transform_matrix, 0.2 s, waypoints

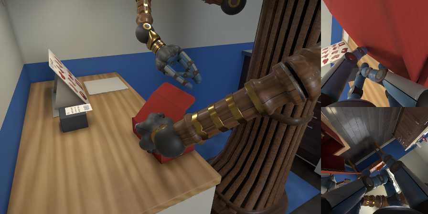R 497 -2 1106, -38 72 -58, -27 52 81, 0, tips 0 28 160, 32 5 190, 0 34 189, -32 3 189. L 696 36 956, -19 -86 -47, -84 39 -37, 0, tips 0 -28 160, 32 -5 189, -1 -36 190, -32 -4 189. Base. Camera 950 608 1382, -41 -79 -46, -89 46 1
right matrix: -0.888 -0.266 -0.376 0.497 -0.461 0.519 0.720 -0.002 0.004 0.812 -0.583 1.106; gripper: 0.000; thumb: 0.000 0.028 0.160; index: 0.032 0.005 0.190; middle: 0.000 0.034 0.189; ring: -0.032 0.003 0.189
left matrix: -0.509 -0.839 -0.193 0.696 -0.325 0.395 -0.860 0.036 0.797 -0.375 -0.473 0.956; gripper: 0.000; thumb: 0.000 -0.028 0.160; index: 0.032 -0.005 0.189; middle: -0.001 -0.036 0.190; ring: -0.032 -0.004 0.189
base: 0.000 0.000 0.000

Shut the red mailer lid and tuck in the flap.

right matrix: -0.892 -0.260 -0.371 0.502 -0.453 0.521 0.723 -0.004 0.005 0.813 -0.582 1.091; thumb: 0.000 0.028 0.159; index: 0.033 0.005 0.189; middle: 0.000 0.033 0.188; ring: -0.032 0.004 0.189
left matrix: -0.520 -0.840 -0.156 0.696 -0.332 0.367 -0.869 0.045 0.787 -0.400 -0.470 0.956; thumb: 0.000 -0.029 0.158; index: 0.033 -0.006 0.190; middle: -0.001 -0.032 0.190; ring: -0.031 -0.004 0.189
